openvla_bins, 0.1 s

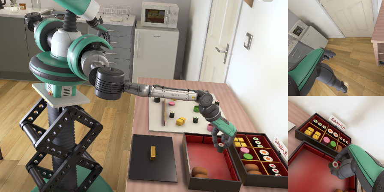R 298 190 1041, -7 90 43, 99 13 -11, 9, tips 15 29 125, 15 62 126, 6 44 68, -10 41 61, -22 40 55. L -278 -353 1810, -7 90 43, -66 29 -70, 96, tips 15 12 123, 21 -106 124, 4 -106 125, -13 -107 122, -28 -104 102. Base. Camera 689, 7 -90 -43

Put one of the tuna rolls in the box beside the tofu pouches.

127 136 111 128 132 130 0 128 128 128 128 128 128 128 128 128 128 128 128 128 128 128 128 128 128 128 128 128 255 128 128 128 128 128 128 128 128 128 128 128 128 128 128 128 128 128 128
